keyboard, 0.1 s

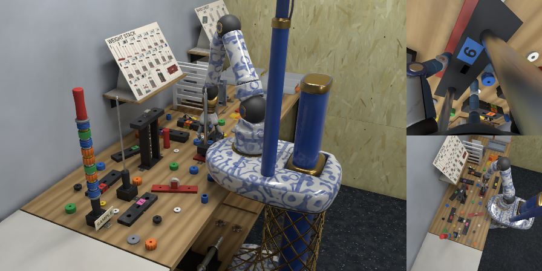R 21 889 1660, -5 100 3, -91 -6 42, 51, tips 0 -49 146, 17 15 144, -25 15 144. Base. Camera 955, 0 46 89, 100 0 0

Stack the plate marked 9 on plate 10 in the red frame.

> x2 thumb 0 -10 1 index 2 4 1 middle -2 4 1
